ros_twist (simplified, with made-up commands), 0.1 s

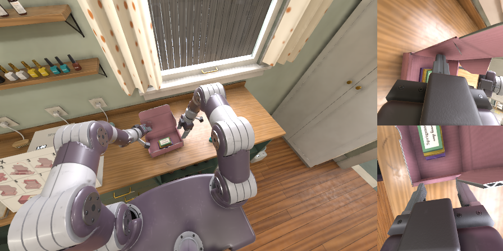R 476 -123 75, -3 38 -92, 100 8 0, 70. L 518 70 136, 58 -45 -68, 5 -81 58, 0. Base. Camera 9 -22 815, 55 -18 -81, -31 -95 0

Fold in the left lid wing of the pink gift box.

right_twist: {linear: {x: 0.000, y: 0.000, z: 0.000}, angular: {x: 0.00, y: 0.00, z: 0.00}}
right_gripper: {position: 0.070}
left_twist: {linear: {x: -0.100, y: -0.018, z: 0.033}, angular: {x: 0.08, y: 0.24, z: -0.09}}
left_gripper: {position: 0.000}
cmd_vel: {linear: {x: 0.000, y: 0.000}, angular: {z: 0.00}}
